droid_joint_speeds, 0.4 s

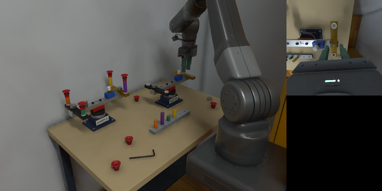R joints 31 49 69 1 60 143, 537 -359 949, 4 0 -100, 8 -100 0, 35. Torso joints 488. Base. Camera -165 622 1380, 65 -62 -44, -70 -72 -2

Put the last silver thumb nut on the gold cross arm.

[0.08, -0.10, 0.10, 0.01, 0.03, -0.80, 0.64, 0.000, 0.000, 0.000, 0.000]
